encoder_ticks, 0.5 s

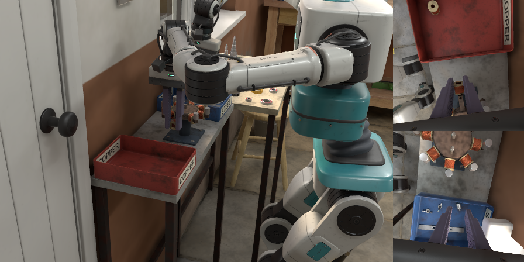R joints 115 35 -118 111 -84 70 -12, 454 -149 110, 15 -1 -99, 98 -11 15, 30. L joints 84 30 -84 99 85 -94 -28, 454 107 85, 0 0 -100, 99 -12 0, 21. Torso joints 326. Base. Camera 212 1196 619, 14 -88 -44, -98 -18 4
3359,2447,711,3313,1096,2839,1915,30,3005,2388,1096,3175,3020,975,1727,21,326,0,0,2048

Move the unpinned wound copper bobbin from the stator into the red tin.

3350,2314,777,3201,1248,2899,1908,30,3034,2475,1090,3118,3043,975,1585,0,324,0,0,2048
